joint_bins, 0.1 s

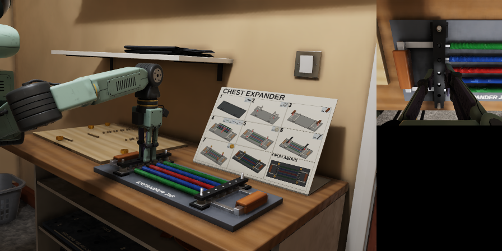R joints 105 106 -73 110 -69 99 10, 523 -316 62, 0 0 -100, -1 -100 0, 23. Torso joints 558. Base. Camera -178 -1083 354, 75 64 -19, 66 -75 5

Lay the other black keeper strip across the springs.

128 128 128 128 127 128 128 26 128 128 128 128
